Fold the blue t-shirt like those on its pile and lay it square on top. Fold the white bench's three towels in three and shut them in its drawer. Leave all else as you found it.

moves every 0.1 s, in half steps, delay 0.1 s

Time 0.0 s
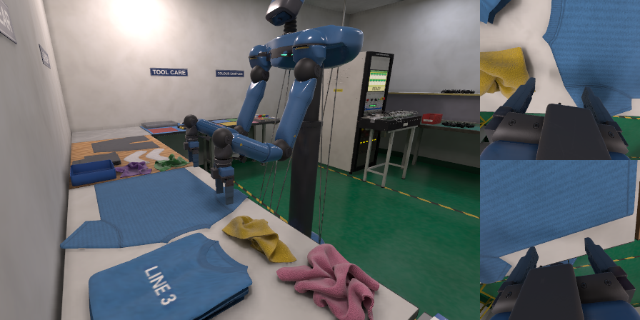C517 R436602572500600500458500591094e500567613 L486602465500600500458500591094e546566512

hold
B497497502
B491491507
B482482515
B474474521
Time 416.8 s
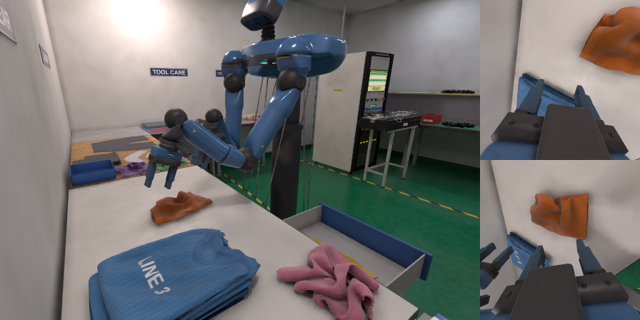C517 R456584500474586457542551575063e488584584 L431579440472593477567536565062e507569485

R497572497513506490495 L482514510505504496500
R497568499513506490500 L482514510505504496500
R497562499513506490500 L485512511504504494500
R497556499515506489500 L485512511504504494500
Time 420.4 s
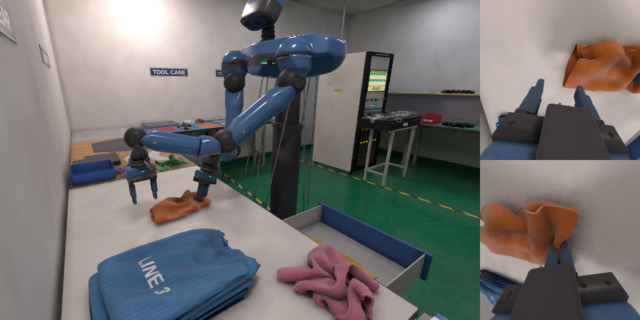C517 R457619493476594475566535567008e489584583 L413599455502600501582498557062e486550484

R520498502500518500500 L500504504501502497500
R518500506500514500500 L501504506501502497500
R518500507499508498500 L501502506503500497500
R519500509499506498500 L501502506
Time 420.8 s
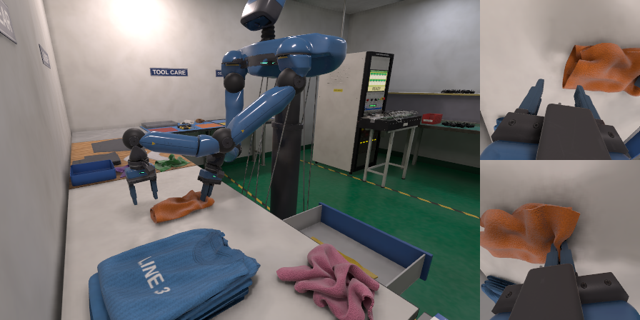C517 R461619494473594478573535559008e490584583 L413600456504600502583495556062e485549484

R519500509500506500500 L501502506502500499500
R520500511502506499500 L502504506503502497500
R520502511502506499500 L504502505
R520502511500506500500 L504500505501500497500
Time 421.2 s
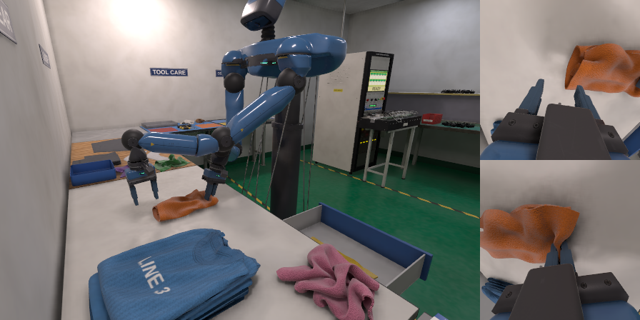C517 R466619496472594480575534556008e491584584 L413600458506600504583493555062e484548484

R521502513 L504502505501500497500
R523502514500506500500 L504500505501502497500
R521502513500506500500 L504500505503502497500
R512502508
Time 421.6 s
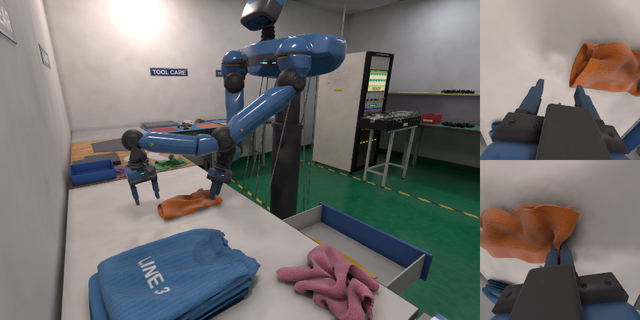C517 R470619499471594481577535553008e492585587 L414601459508600505583490555062e484548484

R503502503499502498500
hold
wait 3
L502500499
hold
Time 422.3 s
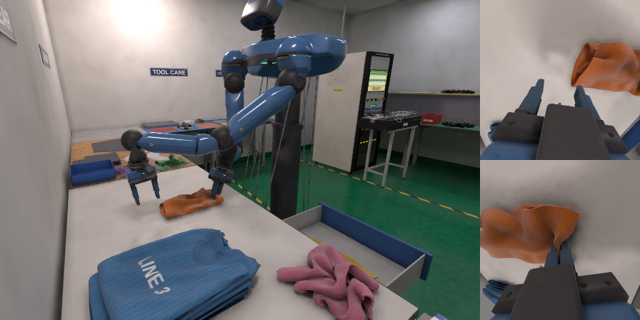C517 R471619500471594481578534552008e492585588 L414601459509599506583489555062e484547484

hold
hold
R495502509500494500500 L504500505500508500500
R489502515500488500500 L508502508500516500500
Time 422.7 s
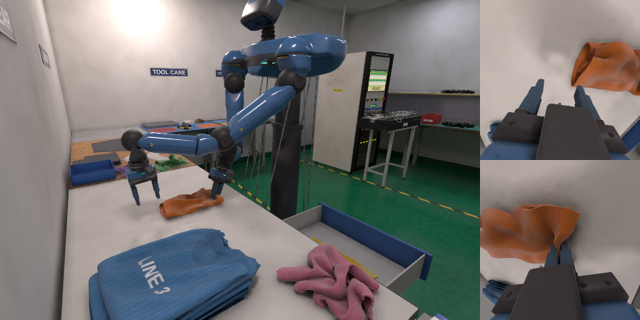C517 R471619500471594481578534553008e492585588 L415601459509599506584489554062e484547484

R486500519500486500500 L508502508500518500500
R486502519500486500500 L506500508498520501500
R486502519500486500500 L508502509500520500500
R484502520500486500500 L508504509501520502500
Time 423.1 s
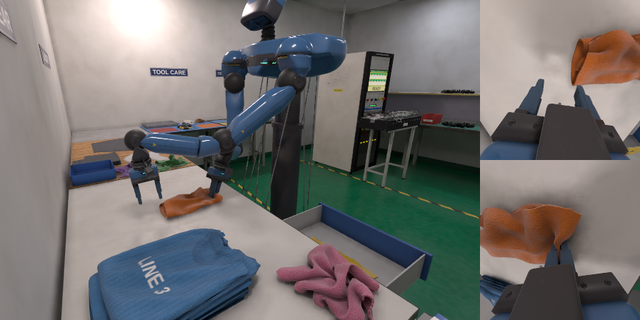C517 R469619504474594477571535561008e492585593 L417601460509599504591490541062e486550485

R484502518500486500500 L508502508501520502500
R484502518500484500500 L508502508500518500500
R484504518502484499500 L506504508500518500500
R484504518502484499500 L508504508500520500500
